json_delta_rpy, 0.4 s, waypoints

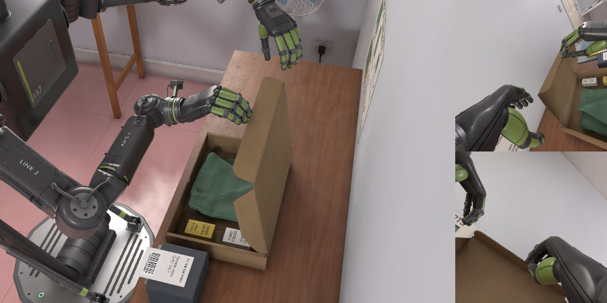R 576 16 310, 93 1 -37, 37 0 93, 0, tips 15 54 118, 21 59 124, 4 61 124, -12 58 122, -27 61 109. L 611 232 315, 21 -20 -96, -68 68 -29, 66, tips 15 -6 124, 21 -87 125, 3 -87 125, -12 -88 122, -28 -90 109. Base. Camera 734 -757 1041, -17 66 -73, 97 25 0

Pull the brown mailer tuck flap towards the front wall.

{"right": {"position": {"x": 4.2, "y": -0.1, "z": -15.0}, "rotation": {"roll": -0.3, "pitch": -6.7, "yaw": 0.1}, "grip": 0.05, "thumb": {"thumb_x": 0.2, "thumb_y": -10.4, "thumb_z": 3.9}, "index": {"index_x": 0.2, "index_y": 1.9, "index_z": 1.2}, "middle": {"middle_x": 0.0, "middle_y": 2.1, "middle_z": 1.0}, "ring": {"ring_x": 0.0, "ring_y": 0.1, "ring_z": 0.0}, "little": {"little_x": 0.0, "little_y": -0.4, "little_z": 0.0}}, "left": {"position": {"x": 0.5, "y": -0.1, "z": -0.3}, "thumb": {"thumb_x": -0.2, "thumb_y": -0.6, "thumb_z": 0.0}, "index": {"index_x": -0.1, "index_y": 0.5, "index_z": 0.0}, "middle": {"middle_x": 0.0, "middle_y": 0.2, "middle_z": 0.0}, "ring": {"ring_x": 0.0, "ring_y": 0.6, "ring_z": 0.0}, "little": {"little_x": 0.1, "little_y": 0.5, "little_z": 0.0}}, "base": {"forward": -0.2, "left": 0.0, "turn_left": 0.0}}
